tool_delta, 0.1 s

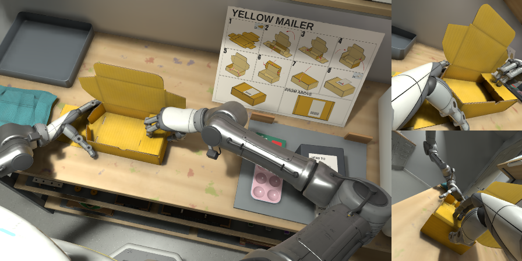R -81 901 422, -37 92 9, -90 -38 21, 39, tips 14 24 134, 26 78 135, 7 80 136, -11 43 71. L -265 938 445, 85 50 -19, -22 0 -98, 104, tips 8 14 131, 28 -155 105, 6 -148 124, -19 -157 105. Base. Camera 969, 2 90 44, 100 -2 0

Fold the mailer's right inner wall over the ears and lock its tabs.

R499498506516500500470t501519495i499491498m499489497r500500497 L500500500500500500500t500495502i500500500m500505504r499500501 B500500500
